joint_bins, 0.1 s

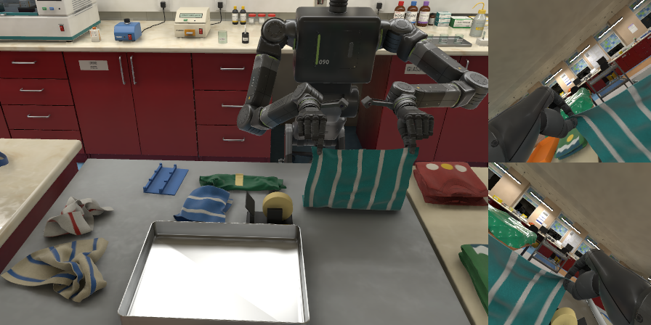R joints 37 14 -31 107 163 60 -140, 625 -114 998, 71 0 -71, 71 0 71, 0, tips 15 42 123, 17 55 124, 6 45 63, -10 43 56, -22 42 51. L joints 67 38 -73 109 -8 -68 79, 620 127 1003, 71 0 -71, -71 1 -71, 0, tips 17 -40 124, 17 -54 124, 7 -45 63, -10 -43 56, -22 -42 51. Torso joints 276. Base. Camera 1579 -262 1520, -86 -4 -51, -5 100 0

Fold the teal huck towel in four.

127 128 128 125 127 125 129 0 128 128 128 128 128 128 128 128 128 128 128 128 128 128 128 127 127 127 125 127 130 129 0 128 128 128 128 128 128 128 128 128 128 128 128 128 128 128 128 128 128 128
